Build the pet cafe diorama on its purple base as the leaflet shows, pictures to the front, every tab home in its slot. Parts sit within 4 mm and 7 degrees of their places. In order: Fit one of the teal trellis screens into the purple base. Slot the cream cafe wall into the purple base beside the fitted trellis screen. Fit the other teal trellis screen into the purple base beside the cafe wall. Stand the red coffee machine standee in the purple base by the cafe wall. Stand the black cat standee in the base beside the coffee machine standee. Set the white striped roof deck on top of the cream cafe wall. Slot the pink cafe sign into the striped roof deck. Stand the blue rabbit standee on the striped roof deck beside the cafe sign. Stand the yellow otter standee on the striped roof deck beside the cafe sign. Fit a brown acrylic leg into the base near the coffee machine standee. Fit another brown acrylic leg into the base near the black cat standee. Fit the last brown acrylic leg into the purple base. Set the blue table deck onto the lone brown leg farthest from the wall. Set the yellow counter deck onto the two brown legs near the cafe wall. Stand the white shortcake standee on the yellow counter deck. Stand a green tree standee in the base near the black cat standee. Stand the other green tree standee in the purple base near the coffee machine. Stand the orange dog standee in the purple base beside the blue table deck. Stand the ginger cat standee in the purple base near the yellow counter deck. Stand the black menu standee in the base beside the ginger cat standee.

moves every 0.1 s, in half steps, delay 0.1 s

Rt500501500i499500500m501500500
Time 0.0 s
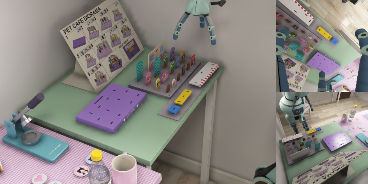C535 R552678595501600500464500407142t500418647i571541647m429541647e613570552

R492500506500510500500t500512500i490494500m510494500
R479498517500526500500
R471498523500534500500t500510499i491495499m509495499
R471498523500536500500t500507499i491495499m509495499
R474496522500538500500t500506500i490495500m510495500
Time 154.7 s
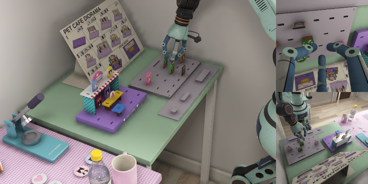C535 R533723632475596485415471457024t500480647i518510647m483510647e580601585

R508546525500494500500
R498540508
R496530499
R496516499
hold
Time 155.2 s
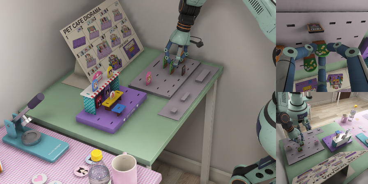C535 R535733637475595483417470452024t500480647i518510647m483510647e579610594

R500500500
hold
Rt500505500i495498500m505497500
R498502499
R494502498t500505500i495497500m505497500
Rt500505500i495497500m505497500
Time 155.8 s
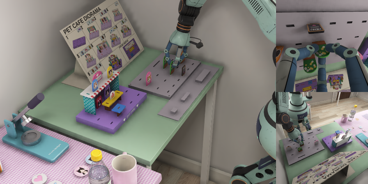C535 R535733637475595483417470452016t500484647i514508647m486508647e579610594

Rt500505500i495497500m505497500
Rt500505500i495497500m505497500
Rt500506499i495497499m501499499
Rt500506499i494497499
Rt500506499i494497499
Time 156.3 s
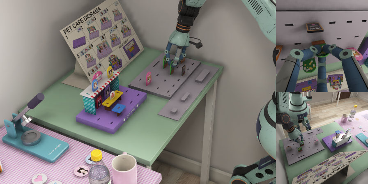C535 R534733637475595483417470452005t500490647i509504647m489506648e578610594

Rt500505497i493496496m510494495
Rt500512492i483490487m521488487
Rt500520486i474485478m530483478
Rt500521485i473485476m531483475
R499500502t500521486i474486477m530483476
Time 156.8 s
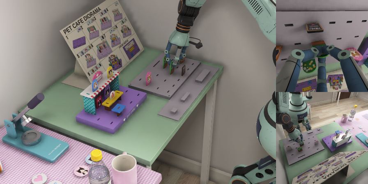C535 R534733637475595483417470452000t500493646i506502646m490505647e578610594

hold
hold
R500490500
R500478500
R494462498
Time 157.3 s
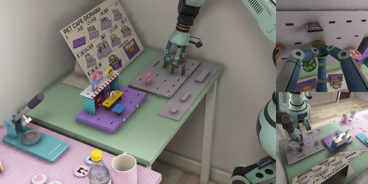C535 R534732637476596483417470452000t500494645i506502646m491505647e578610594

R483450495
R456446486
R430446473
R415456461
R409468453
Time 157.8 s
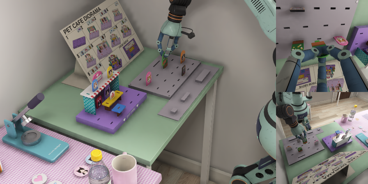C535 R523719633476596484417471452000t500494645i506502646m491505647e578605588

R408480447500498500500
R410488441
R413496436
R417502431
R427512425
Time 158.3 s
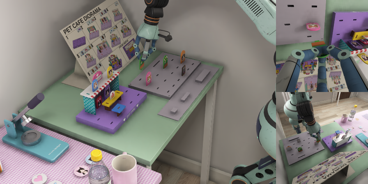C535 R499715617476596484417471451000t500494645i506502646m491505647e569606580

R435520423
R455532436
R473540454499498502500
R485540471
R491532485
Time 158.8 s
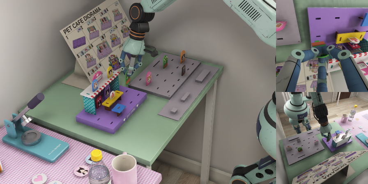C535 R486723601476596484418471451000t500494645i506502646m491505647e560610573

R497520495
hold
R500500500
hold
R500500500500502500500
R500506500500504500500
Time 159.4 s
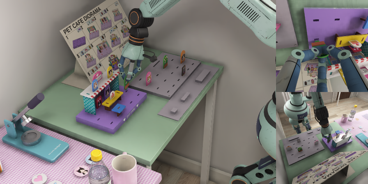C535 R485726599476596484418471451000t500494645i506502646m491505647e559613573

R500510500498504501500
R500510500498504501500
R500510500
R500510500
R500510500
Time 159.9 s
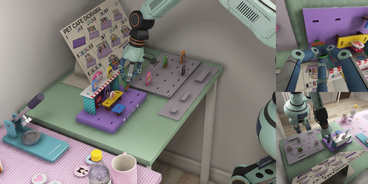C535 R485729599475595483417470454000t500494645i506502646m491505647e558614574

R500512500
R500514500502500501500
hold
R500504500
hold
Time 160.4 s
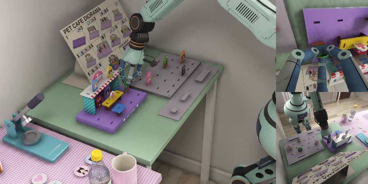C535 R485731600474595484417470453000t500494645i506502646m491505647e557615574

Ri474486478
Rt500515491i480489485m523486484
R500502500t500505497i493496495m509495495
R500500500t500499500i501500500m499500500
Rt500497500i503502500m497501500
R500500500t500495500i504502500m496502500
R505492505t500490500i509506500m492505499
R512482511t500489500
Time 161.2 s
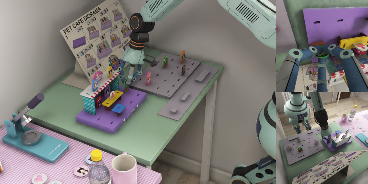C535 R485731600474595484417470453008t500489646i509504646m487507647e557615574

R521470522t500493501i507505501m496502500
R530464535502500499500
R546466551512500493500m501499500
R559472567520502487500
R566480573524504486500m501500500
